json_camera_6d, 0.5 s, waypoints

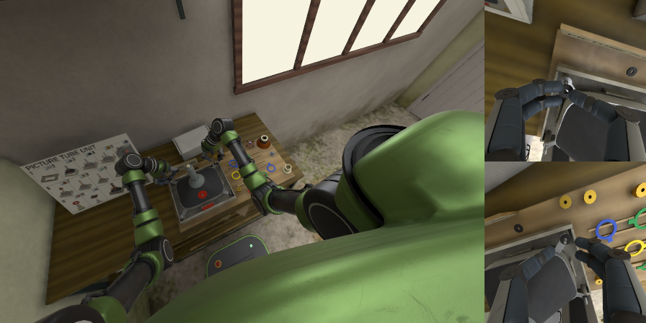R -149 -16 865, 0 52 85, 97 -21 13, 29, tips 0 -24 145, 12 23 147, -12 22 147. L -373 93 828, 0 52 85, 80 -51 31, 8, tips 0 13 128, 12 -12 131, -12 -11 131. Base. Camera 1640, 0 -52 -85
{"right": {"position": [-0.149, -0.016, 0.865], "rotation": [-0.248, -0.827, 0.505, 0.969, -0.212, 0.128], "gripper": 0.029, "thumb": [0.000, -0.024, 0.145], "index": [0.012, 0.023, 0.147], "middle": [-0.012, 0.022, 0.147]}, "left": {"position": [-0.373, 0.093, 0.828], "rotation": [-0.596, -0.684, 0.421, 0.803, -0.509, 0.310], "gripper": 0.008, "thumb": [0.000, 0.013, 0.128], "index": [0.012, -0.012, 0.131], "middle": [-0.012, -0.011, 0.131]}, "base": [0.000, 0.000, 0.000]}

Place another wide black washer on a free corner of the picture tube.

{"right": {"position": [-0.149, -0.016, 0.866], "rotation": [-0.248, -0.827, 0.505, 0.969, -0.212, 0.128], "gripper": 0.030, "thumb": [0.000, -0.024, 0.145], "index": [0.012, 0.023, 0.147], "middle": [-0.012, 0.023, 0.147]}, "left": {"position": [-0.373, 0.097, 0.835], "rotation": [-0.596, -0.684, 0.421, 0.803, -0.509, 0.310], "gripper": 0.004, "thumb": [0.000, 0.011, 0.127], "index": [0.012, -0.010, 0.131], "middle": [-0.012, -0.009, 0.129]}, "base": [0.000, 0.000, 0.000]}
